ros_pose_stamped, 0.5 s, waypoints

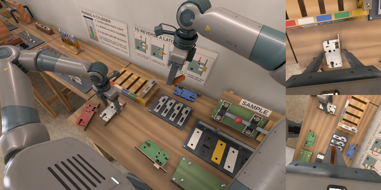R 528 -41 1118, -1 10 -100, 100 0 -1, 15. L 450 234 872, 0 -6 -100, -24 -97 6, 88. Base. Camera 105 -95 1537, 58 24 -78, 38 -93 -1
right_pose: {position: {x: 0.5276, y: -0.0414, z: 1.1182}, orientation: {x: -0.706, y: -0.706, z: -0.031, w: 0.037}}
right_gripper: {position: 0.0148}
left_pose: {position: {x: 0.4499, y: 0.2344, z: 0.8723}, orientation: {x: 0.993, y: -0.118, z: 0.005, w: 0.030}}
left_gripper: {position: 0.0876}
base: {forward: 0.0000, left: 0.0000, turn_left: 0.000}

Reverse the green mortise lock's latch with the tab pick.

right_pose: {position: {x: 0.5274, y: -0.0412, z: 1.1186}, orientation: {x: -0.706, y: -0.706, z: -0.031, w: 0.037}}
right_gripper: {position: 0.0003}
left_pose: {position: {x: 0.4086, y: 0.1449, z: 0.9075}, orientation: {x: 0.937, y: -0.348, z: -0.001, w: 0.019}}
base: {forward: 0.0000, left: 0.0000, turn_left: -0.001}
